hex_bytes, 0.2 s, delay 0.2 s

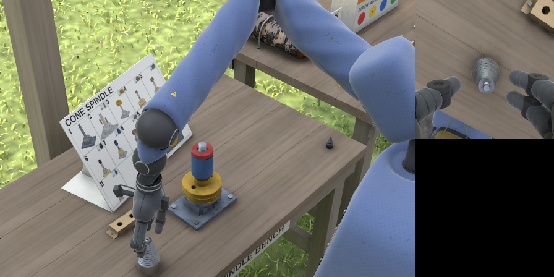R -142 1184 1085, -7 100 2, 27 0 96, 61, tips 0 -43 176, 15 41 178, -15 41 178. Base. Camera 1297, 0 62 78, 100 -1 0

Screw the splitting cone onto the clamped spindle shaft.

7F37F795980979A800991800800800800800800800800800800800800
